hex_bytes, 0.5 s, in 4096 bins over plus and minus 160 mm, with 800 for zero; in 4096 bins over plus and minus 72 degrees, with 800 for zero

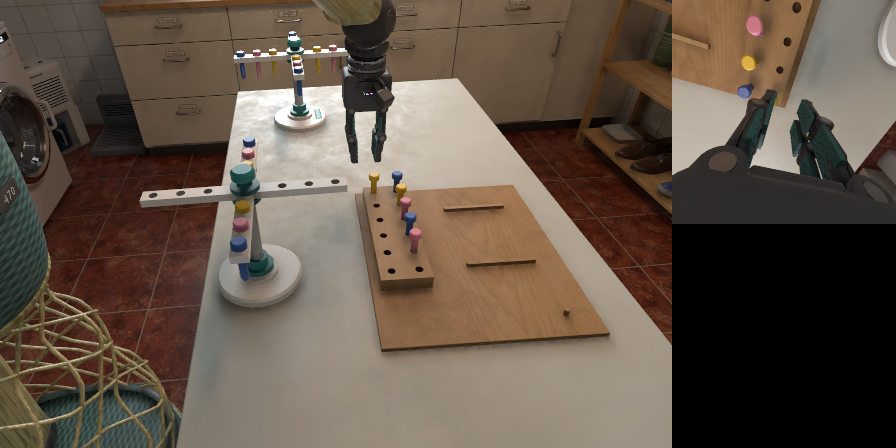R 44 436 786, -1 100 0, -100 -1 -7, 30. Base. Camera 573, -2 62 79, 100 2 0

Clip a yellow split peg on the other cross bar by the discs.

7CA70795B7FE80D802BAE800800800
